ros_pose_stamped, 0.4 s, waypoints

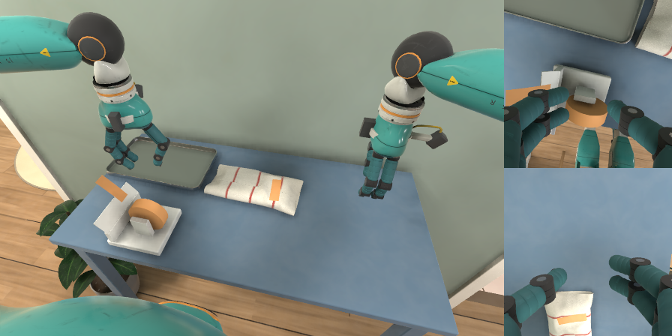R 494 -245 158, -2 0 -100, -100 2 2, 41, tips 0 -30 145, 12 29 146, -12 29 147. L 431 209 171, 1 0 -100, 19 -98 0, 37, tips 0 28 145, 12 -27 147, -12 -26 147. Base. Camera 87 -108 539, 70 17 -69, 24 -97 0
right_pose: {position: {x: 0.4936, y: -0.2446, z: 0.1583}, orientation: {x: 0.699, y: -0.715, z: -0.009, w: 0.008}}
right_gripper: {position: 0.0411}
right_thumb: {thumb_x: 0.0000, thumb_y: -0.0295, thumb_z: 0.1450}
right_index: {index_x: 0.0115, index_y: 0.0286, index_z: 0.1464}
right_middle: {middle_x: -0.0115, middle_y: 0.0288, middle_z: 0.1470}
left_pose: {position: {x: 0.4314, y: 0.2095, z: 0.1713}, orientation: {x: 0.995, y: 0.097, z: 0.006, w: 0.001}}
left_gripper: {position: 0.0372}
left_thumb: {thumb_x: 0.0000, thumb_y: 0.0278, thumb_z: 0.1453}
left_index: {index_x: 0.0115, index_y: -0.0267, index_z: 0.1470}
left_middle: {middle_x: -0.0115, middle_y: -0.0263, middle_z: 0.1468}
base: {forward: 0.0000, left: 0.0000, turn_left: 0.000}

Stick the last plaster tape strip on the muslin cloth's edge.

right_pose: {position: {x: 0.4937, y: -0.2445, z: 0.1580}, orientation: {x: 0.699, y: -0.715, z: -0.009, w: 0.009}}
right_gripper: {position: 0.0414}
right_thumb: {thumb_x: 0.0000, thumb_y: -0.0298, thumb_z: 0.1451}
right_index: {index_x: 0.0115, index_y: 0.0286, index_z: 0.1472}
right_middle: {middle_x: -0.0115, middle_y: 0.0287, middle_z: 0.1470}
left_pose: {position: {x: 0.3957, y: 0.2919, z: 0.1590}, orientation: {x: 0.944, y: 0.330, z: -0.001, w: 0.001}}
left_gripper: {position: 0.0374}
left_thumb: {thumb_x: 0.0000, thumb_y: 0.0279, thumb_z: 0.1452}
left_index: {index_x: 0.0115, index_y: -0.0268, index_z: 0.1470}
left_middle: {middle_x: -0.0115, middle_y: -0.0268, middle_z: 0.1467}
base: {forward: -0.0002, left: 0.0001, turn_left: 0.000}
